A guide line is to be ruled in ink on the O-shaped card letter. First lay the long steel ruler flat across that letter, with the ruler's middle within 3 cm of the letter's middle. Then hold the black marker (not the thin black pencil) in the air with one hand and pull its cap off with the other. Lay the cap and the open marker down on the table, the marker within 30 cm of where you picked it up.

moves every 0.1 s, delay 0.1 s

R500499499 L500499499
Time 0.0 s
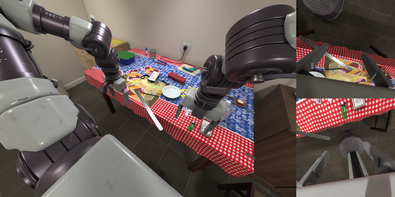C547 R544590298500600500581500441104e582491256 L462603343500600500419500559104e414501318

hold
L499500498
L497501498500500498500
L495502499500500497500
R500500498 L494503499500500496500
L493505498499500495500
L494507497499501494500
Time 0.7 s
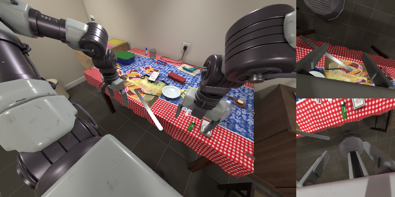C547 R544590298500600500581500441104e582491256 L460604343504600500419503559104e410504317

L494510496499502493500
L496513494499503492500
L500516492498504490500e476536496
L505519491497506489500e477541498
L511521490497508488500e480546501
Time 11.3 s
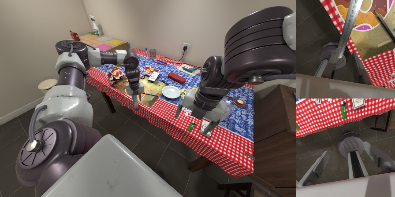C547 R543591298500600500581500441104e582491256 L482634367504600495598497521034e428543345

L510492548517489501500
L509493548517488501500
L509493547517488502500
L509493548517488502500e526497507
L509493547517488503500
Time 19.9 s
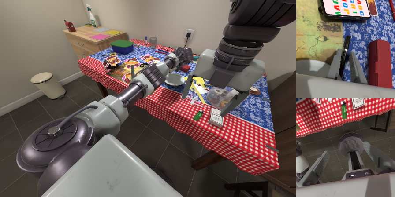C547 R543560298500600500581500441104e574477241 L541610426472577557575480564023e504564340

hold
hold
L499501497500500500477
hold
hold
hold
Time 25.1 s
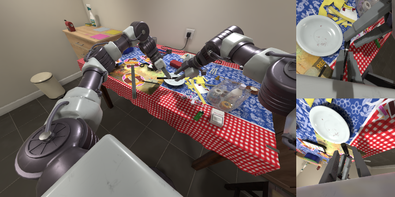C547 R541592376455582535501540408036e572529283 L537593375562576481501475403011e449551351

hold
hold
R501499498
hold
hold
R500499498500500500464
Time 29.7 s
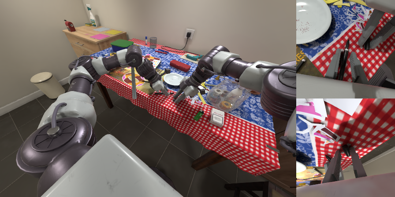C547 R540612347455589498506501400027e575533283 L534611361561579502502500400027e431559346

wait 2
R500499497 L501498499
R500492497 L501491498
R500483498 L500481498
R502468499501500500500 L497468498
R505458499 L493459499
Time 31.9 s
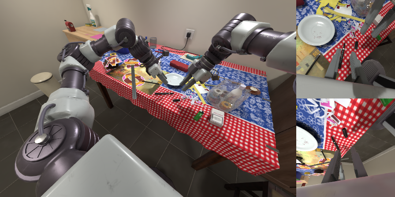C547 R544588347455589501506504400029e575518278 L528588361562579500503498400027e429546345

hold
hold
hold
hold
hold
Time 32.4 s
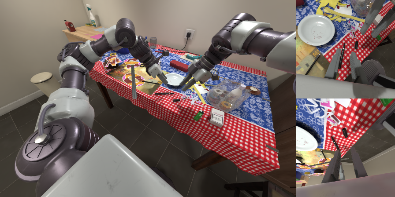C547 R544588347455589501506504400029e575518278 L528588361562579500502498400027e429546345

done
